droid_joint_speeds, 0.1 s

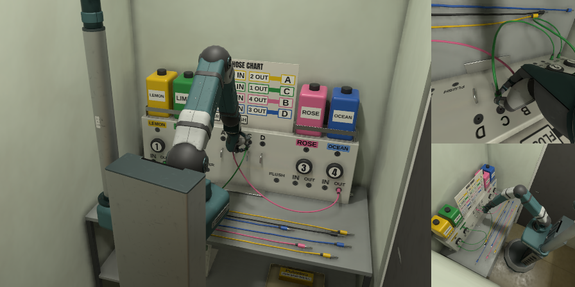R joints -10 45 103 0 -124, 676 77 247, 80 -36 -48, -17 64 -75, 1, tips 16 35 123, 16 59 125, 7 45 63. Torso joints 820. Base. Camera -812 -524 1072, 80 40 -45, 45 -89 1

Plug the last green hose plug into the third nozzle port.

[0.00, 0.00, 0.00, 0.00, 0.00, 1.00, 0.000, 0.000, 0.000, 0.000, 0.000, 0.000, 0.000, 0.000, 0.000, 0.000, 0.000, 0.000, 0.00]
